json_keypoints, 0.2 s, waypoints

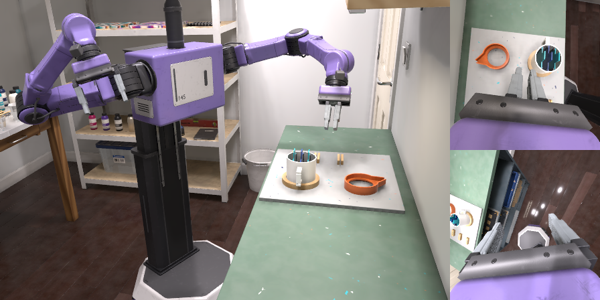R 242 -420 314, 43 -3 -90, -50 -84 -21, 94. L 622 116 180, 21 -52 -83, -93 -37 0, 16. Base. Camera 1195 -955 584, -64 67 -37, 73 68 -4
{"right": {"points": [189.9, -416.7, 422.1, 270.1, -372.3, 325.9, 212.9, -467.9, 301.7]}, "left": {"points": [596.7, 179.0, 278.8, 605.1, 109.3, 179.8, 638.3, 122.7, 179.7]}, "base": [0.0, 0.0, 0.000]}

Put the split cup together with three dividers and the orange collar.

{"right": {"points": [188.7, -417.3, 422.3, 268.9, -372.8, 326.2, 211.8, -468.4, 301.8]}, "left": {"points": [595.9, 175.9, 278.8, 605.1, 106.3, 179.8, 638.1, 120.0, 179.7]}, "base": [0.2, 0.0, -0.066]}
